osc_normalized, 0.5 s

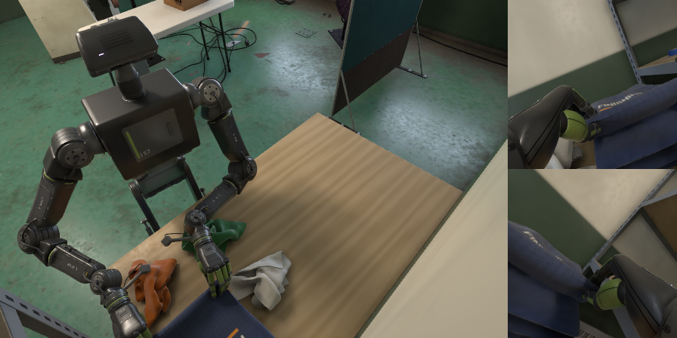R 551 -282 923, 66 1 -75, 74 11 66, 2, tips 18 35 126, 22 53 126, 7 52 127, -13 48 122, -28 49 109. L 517 -69 923, 67 -25 -70, -74 -11 -67, 3, tips 14 -34 125, 22 -52 126, 2 -51 126, -13 -48 122, -27 -49 110. Base. Camera 876 -126 1849, -56 34 -76, 56 82 -5

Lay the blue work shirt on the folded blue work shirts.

[-0.042, -0.006, -0.066, 0.016, -0.063, 0.006, 1.00, 0.000, 0.000, 0.000, 0.000, 0.000, 0.000, 0.000, 0.000, 0.000, 0.000, 0.000, 0.000, 0.000, 0.000, 0.000, -0.041, -0.017, -0.079, 0.002, -0.055, 0.013, 1.00, 0.000, 0.000, 0.000, 0.000, 0.000, 0.000, 0.000, 0.000, 0.000, 0.000, 0.000, 0.000, 0.000, 0.000, 0.000, 0.000, 0.000, 0.000]
